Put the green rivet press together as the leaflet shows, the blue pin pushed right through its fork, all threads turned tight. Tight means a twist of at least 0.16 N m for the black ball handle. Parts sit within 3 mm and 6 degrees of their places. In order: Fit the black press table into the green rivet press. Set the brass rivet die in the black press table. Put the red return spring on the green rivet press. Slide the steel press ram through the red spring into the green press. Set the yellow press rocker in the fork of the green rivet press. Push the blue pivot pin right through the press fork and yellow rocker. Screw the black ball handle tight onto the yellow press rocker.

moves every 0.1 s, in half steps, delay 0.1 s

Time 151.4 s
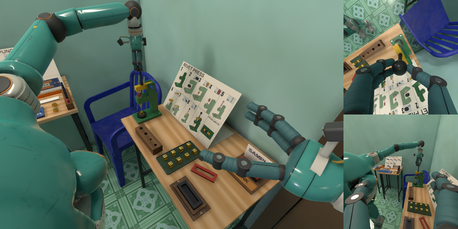C539 R526554306429507570570497572126t500425646i512574647m488574647e532606232 L463589450502600499502501600023t500520644i512480646m488479646e395538417

L500500500500534500500
L500500498498518500500
hold
hold
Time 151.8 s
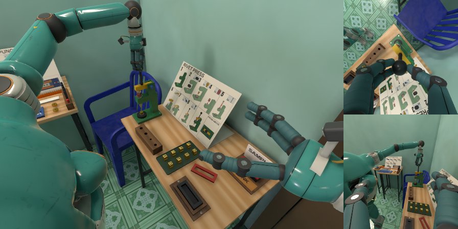C539 R526554306429507570570497572126t500425646i512574647m488574647e532606232 L463589450502600499521501598023t500520644i512480646m488479646e395539417

L502498498500522500500e504494499
L502498498500540500500
L502500498498530500500
L502500500498512500500
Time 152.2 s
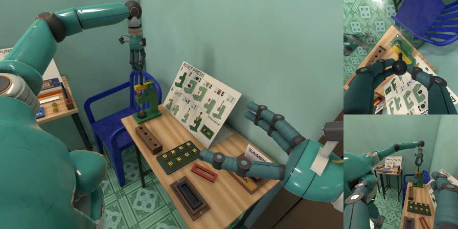C539 R526554306429507570570497572126t500425646i512574647m488574647e531606232 L463589450502600499534501594023t500520644i512480646m488479646e395538416

hold
hold
L500498498500490500500t500489496i500510497m500509497
L500498498500480500500t500501500i500501500m500501500
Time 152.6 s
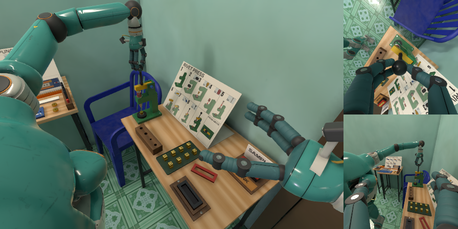C539 R526554306429507570570497572126t500425646i512574647m488574647e531606232 L463589450502600498539501592023t500520644i512480646m488479646e395538417

L500500498500486502500t500501500i500498500m500499500
L500500500t500502500i500497500m500497500
Lt500503500i500496500m500496500
L500498500t500506500i500493500m500494500
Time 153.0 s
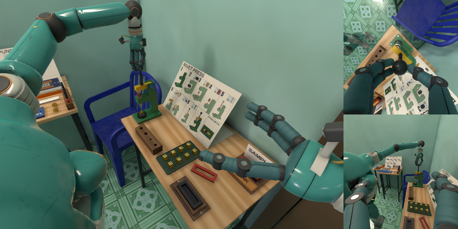C539 R526554306429507570570497572126t500425646i512574647m488574647e531606232 L463589450501600499530501596028t500522644i512477647m488477646e395538417

L498482500t500507501
L498466500i500496500
L498452500m500498500
L493446497
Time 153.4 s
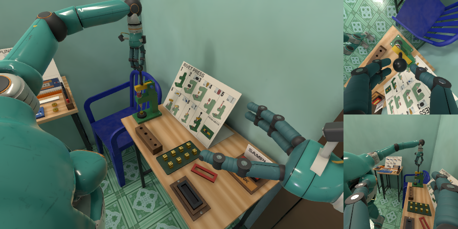C539 R526554306429507570570497572126t500425646i512574647m488574647e531606232 L463586450501600498530501595041t500529645i512471647m488472646e396537416

L477454487t500501500
L458468474
L445480465
L443488463
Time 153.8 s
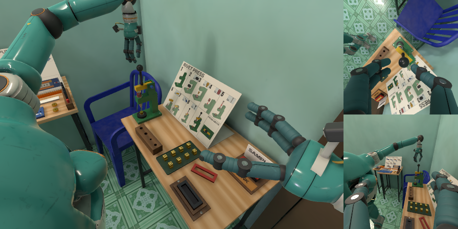C539 R527554306429507570570497572126t500425646i512574647m488574647e531606232 L458576447501600499530501595043t500530645i512471647m488471646e391535415

L453494469
L469498478498500498500
L483500489
hold
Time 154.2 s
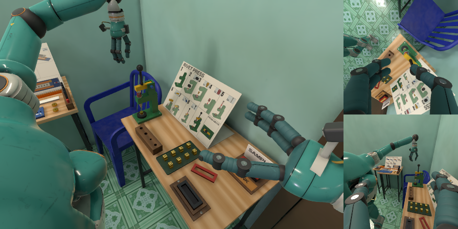C539 R526554306429507570570497572126t500425646i512574647m488574647e531606232 L448574440502600499530501595043t500530645i512471647m488471646e379535413

hold
hold
hold
hold
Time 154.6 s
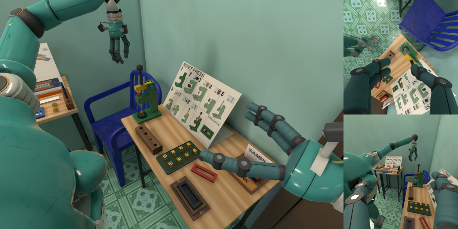C539 R526554306429507570570497572126t500425646i512574647m488574647e531606232 L447574440502600498530501595043t500530645i512471647m488471646e379535412

hold
hold
hold
hold
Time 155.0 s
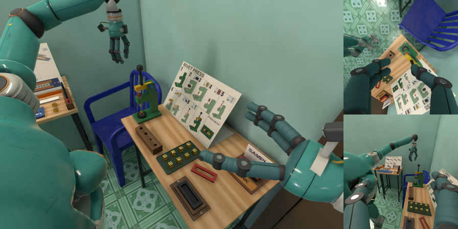C539 R526554306429507570570497572126t500425646i512574647m488574647e531606232 L447574440502600498530501595043t500530645i512471647m488471646e379535413

hold
hold
hold
hold
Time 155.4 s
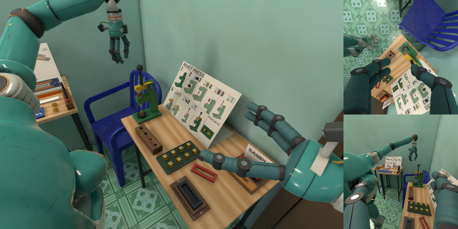C539 R526554306429507570570497572126t500425646i512574647m488574647e531606232 L447574440502600498530501595043t500530645i512471647m488471646e379535412

done
